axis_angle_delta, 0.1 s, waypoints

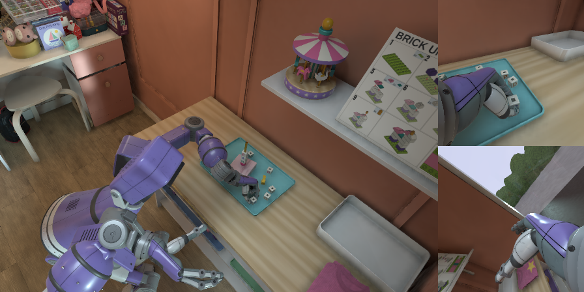R 444 -263 1230, 90 44 -6, 43 -90 -10, 96, tips 15 -12 123, 21 106 124, 4 106 125, -13 107 122. L 588 197 773, 32 -36 -87, -74 -67 0, 11, tips 15 -27 124, 15 -63 126, 6 -43 74, -10 -40 66. Base. Camera 467 -566 1922, -4 68 -74, 99 11 5

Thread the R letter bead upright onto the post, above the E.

right position: 0.0 0.0 0.0
left position: 0.0 0.0 0.0; rotation: 0.55 -0.45 -0.70 0.5; gripper: 0.0; thumb: 0.1 -1.7 -0.5; index: 0.3 1.7 -0.6; middle: 0.0 0.0 -0.3; ring: 0.0 0.0 -0.3
base: 0.0 0.0 0.0
